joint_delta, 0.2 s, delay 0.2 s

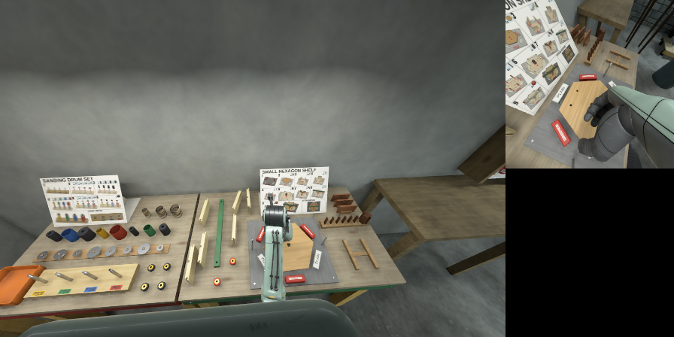R joints -82 9 117 -12 -112 87, 152 470 189, -41 28 -87, 90 -5 -44, 35, tips 20 29 148, 30 83 150, 8 83 150, -14 48 80. Torso joints 792. Base. Head 86 42. Camera 34 84 939, 5 74 -67, 100 -7 0

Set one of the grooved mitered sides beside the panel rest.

R498501499499500501501t500500500i500501500m500501500r500500500 B500500598 E500500
